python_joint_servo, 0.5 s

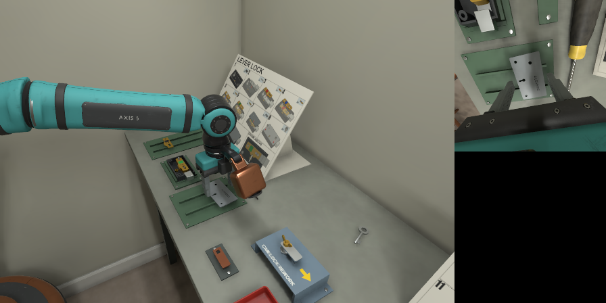R joints 40 20 84 0 77 74, 669 -503 37, 0 0 -100, 92 -40 0, 68. Camera 189 -865 574, 68 47 -57, 56 -83 -2
arm.servo_j([0.692, 0.341, 1.458, 0.004, 1.337, 1.289])
arm.gripper.move(0.068)

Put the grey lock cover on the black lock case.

arm.servo_j([0.691, 0.345, 1.477, 0.003, 1.314, 1.289])
